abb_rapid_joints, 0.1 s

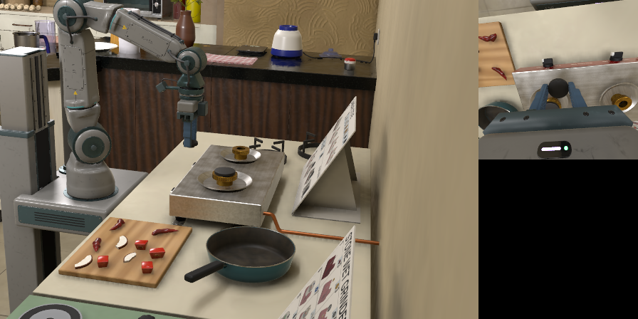R joints -36 -9 -39 120 -7 67 -1, 386 -45 191, 0 -1 -100, -2 100 -1, 40. Torso joints 389. Base. Camera 862 -1668 719, -19 93 -32, 98 22 4
MoveAbsJ [-35.8,-8.9,-38.9,120.4,-6.8,66.5,-1.0], vmax, fine, tool0;
g_MoveTo 40.0;
Set_torso [388.8];
Set_base [0.0,0.0,0.0];

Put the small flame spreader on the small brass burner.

MoveAbsJ [-38.7,-2.2,-35.0,116.3,-1.8,65.4,3.4], vmax, fine, tool0;
g_MoveTo 30.3;
Set_base [-0.1,0.0,0.0];
